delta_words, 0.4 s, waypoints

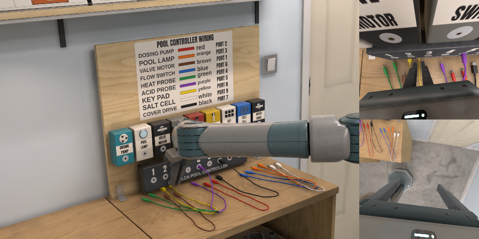R 765 224 1730, 0 100 0, 85 0 53, 128. L -58 744 1666, -25 91 34, 80 0 60, 15. Base. Camera 783, -2 29 96, 100 5 0

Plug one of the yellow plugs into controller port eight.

R right 0 tipaway 0 L left 4 down 18 away 5 cw 5 close 1 B500500500
